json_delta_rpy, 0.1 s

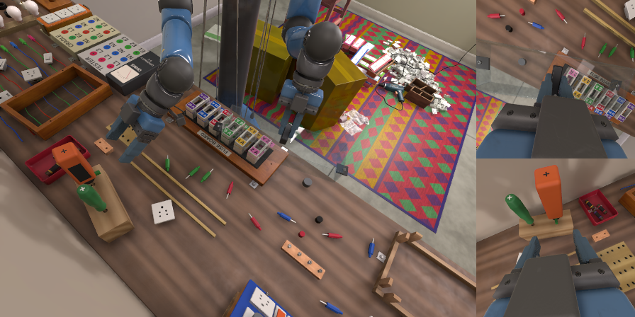R 714 -173 1023, 53 -53 -66, -70 -71 1, 68. L 578 226 1043, 33 -5 -94, -18 -98 -1, 18. Base. Camera 1002 107 1529, -53 1 -85, -16 98 11

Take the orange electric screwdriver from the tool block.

{"right": {"position": {"x": 7.3, "y": -8.8, "z": -0.4}}, "left": {"position": {"x": -9.1, "y": -16.2, "z": -1.0}, "rotation": {"roll": 0.1, "pitch": 0.0, "yaw": -1.8}, "grip": 0.00}}
